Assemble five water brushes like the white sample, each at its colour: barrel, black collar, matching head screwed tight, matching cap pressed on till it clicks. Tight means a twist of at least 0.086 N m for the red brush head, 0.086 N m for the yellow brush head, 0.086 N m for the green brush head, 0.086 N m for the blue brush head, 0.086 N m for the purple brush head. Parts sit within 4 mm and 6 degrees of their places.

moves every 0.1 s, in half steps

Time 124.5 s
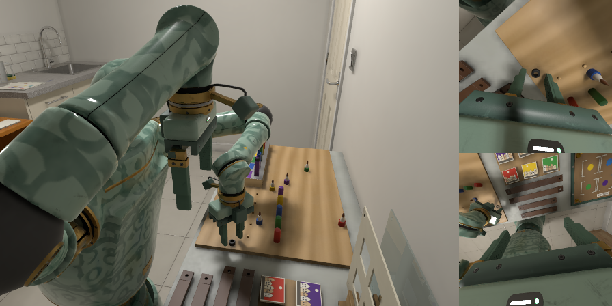C525 R486564353500600500481500402110e454537296 L500641407500600500584500555038e522577475

L500516500
hold
hold
hold
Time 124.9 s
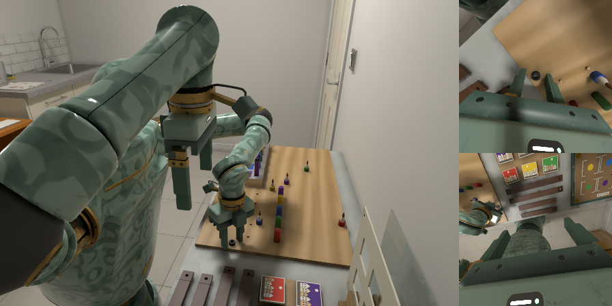C525 R486564353499600500481500402110e454537296 L500643407500600500584500554038e523578475

L500498500500500500476
hold
hold
hold
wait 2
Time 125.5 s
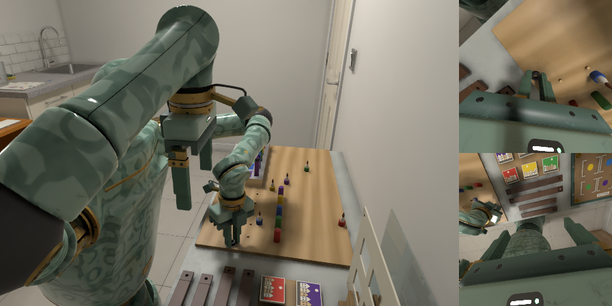C525 R486564353499600500481500402110e454537296 L500643406500600500584500554016e523578475

L501472510
L503444522
L511438547
L518444571
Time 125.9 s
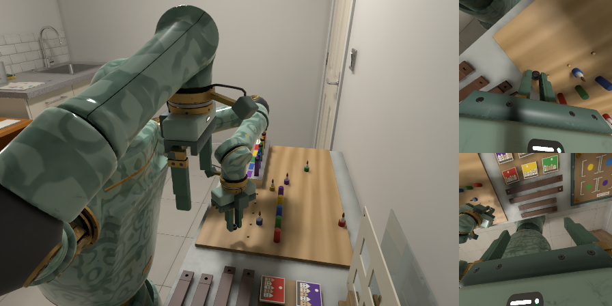C525 R486564353500600500481500402110e454537296 L502632414500600499584500555016e520572482

L521448585e466480598
L523454589e460492599
L523460593
L524462595
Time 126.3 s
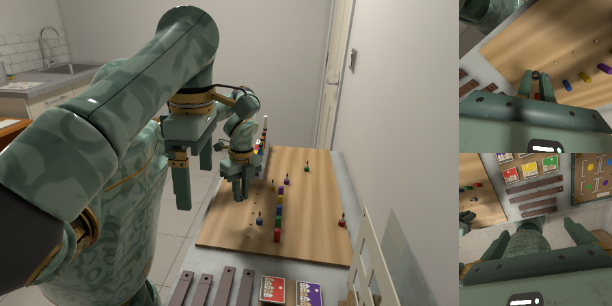C525 R486564353499600500481500402110e454537296 L508622433500600499584500555016e511569504

L524464595
L524466597
L526470597
L526472597
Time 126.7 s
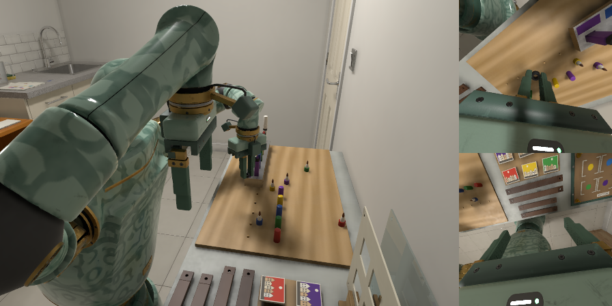C525 R486564353499600500481500402110e454537296 L514615454500600499584500555016e497570522

L526474597
L526474597
L526478599
L526480601
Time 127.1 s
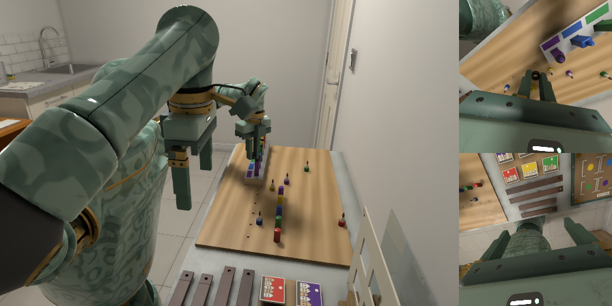C525 R486564353499600500481500402110e454537296 L519610475500600499584500555016e483575533

L526484601
L528490599
L525500591
L521508581
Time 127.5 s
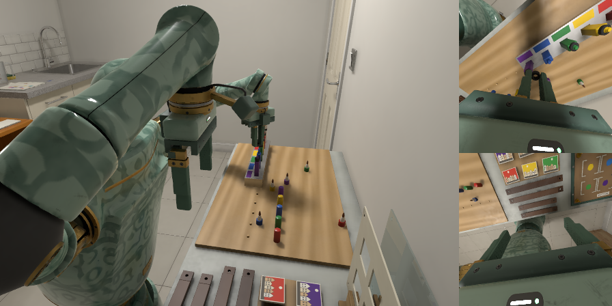C525 R486564353500600500481500402110e454537296 L525608493500600499584500555016e474580538

L515518557
L508522532
L503516514
hold
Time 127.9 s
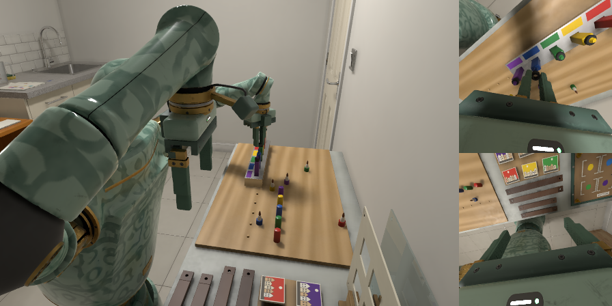C525 R486564353499600500481500402110e454537296 L527612501500600500584500555016e471582540

hold
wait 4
L500502498
L502508498
L502514498
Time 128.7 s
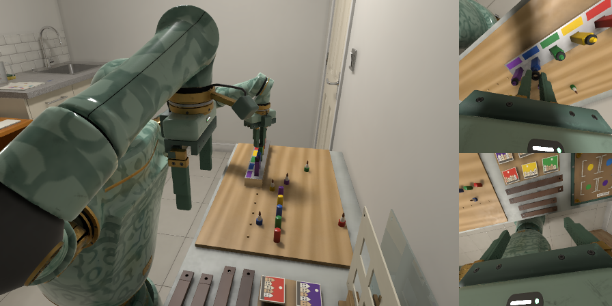C525 R486564353500600500481500402110e454537296 L527613501500600500584500555016e471582540

L500518500
L500520500
L498522500
L498520500
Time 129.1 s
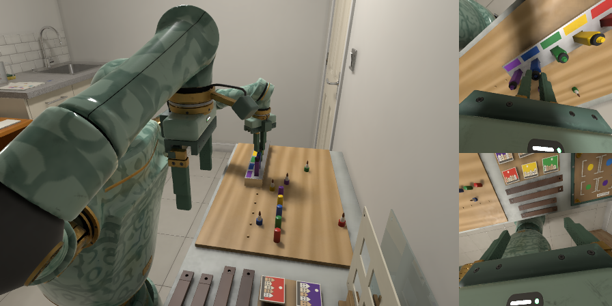C525 R486564353500600500481500402110e454537296 L527617501500600500584500555016e470583540

L500514500
L500508500
hold
hold
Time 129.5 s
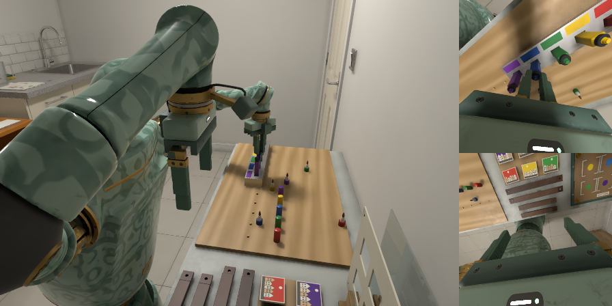C525 R486564353500600500481500402110e454537296 L527620501500600500584500555016e469584540

L498500500498500500522
hold
L500500500500500500500
L500500500
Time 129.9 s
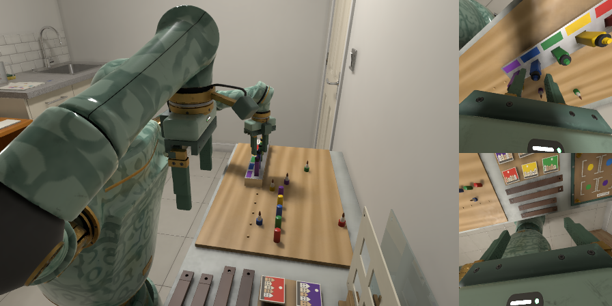C525 R486564353499600500481500402110e454537296 L527620501500600499584500555038e469584540

L500494500
L504470496500498500500
L515448489500494500500
L542458471500486500500
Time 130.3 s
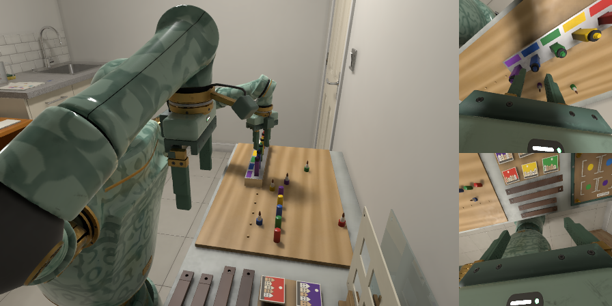C525 R486564353500600500481500402110e454537296 L530613499500600499582500557038e472582539

L565484454500480500500
L575518450500478500500
L571544452500478500500e558490467
L562556458500480498500
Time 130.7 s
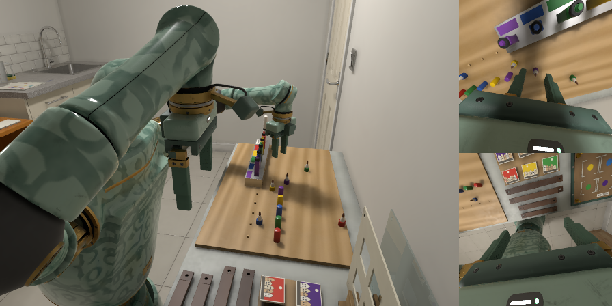C525 R486564353500600500481500402110e454537296 L546618488499600500571501570038e487578531

L550558467500484498500
L531550480500490498500
L515538489
L506520496500498498500
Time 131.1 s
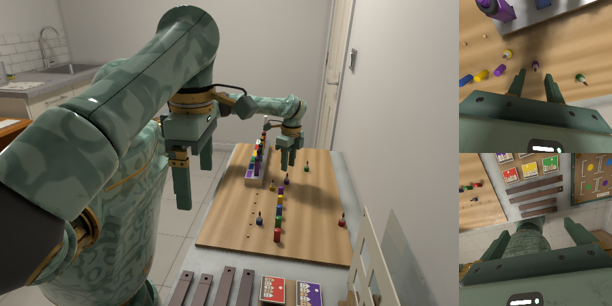C525 R486564353500600500481500402110e454537296 L552628484500600500567500574038e493580527

hold
hold
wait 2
L498510500
L496520502
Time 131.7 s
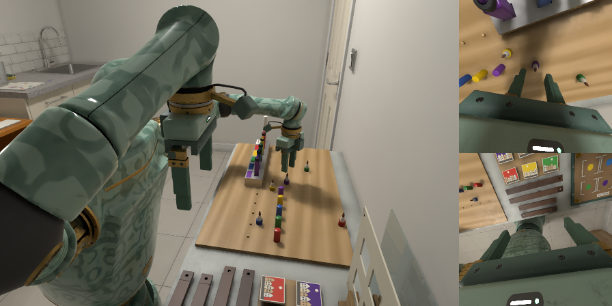C525 R486564353500600500481500402110e454537296 L552629484500600500567500575038e493581527

L496528502
L498532500
L500538500
L500542500
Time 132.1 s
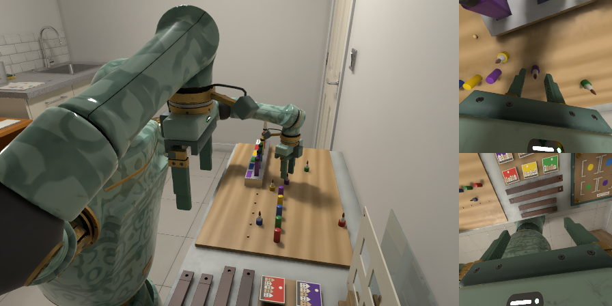C525 R486564353499600500481500402110e454537296 L551636485500600500567500574038e493583528

L500536500
L498526500
L498514500
hold
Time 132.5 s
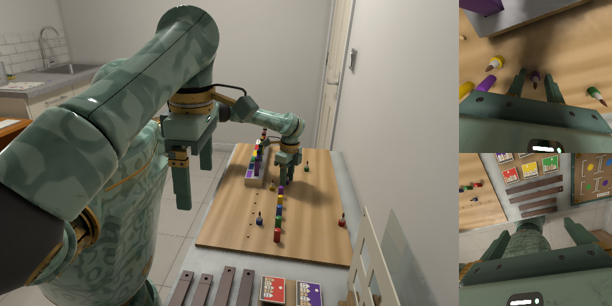C525 R486564353499600500481500402110e454537296 L551643484500600500567500575038e493585528

hold
L500498500500500500474
hold
L498498500
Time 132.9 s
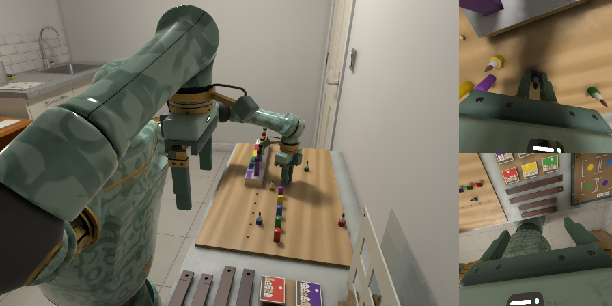C525 R486564353499600500481500402110e454537296 L551643484500600500567500575018e493585528

L498498500
hold
hold
L498470500
L494440500500498500500
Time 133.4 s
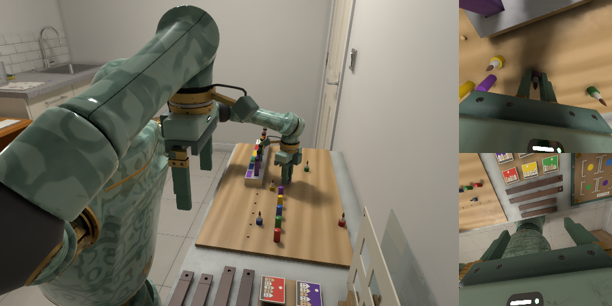C525 R486564353499600500481500402110e454537296 L551640485500600500567500574018e493585528

L484422501500494500500
L472414502500488500500
L456414503500482502500
L442422503500478502500
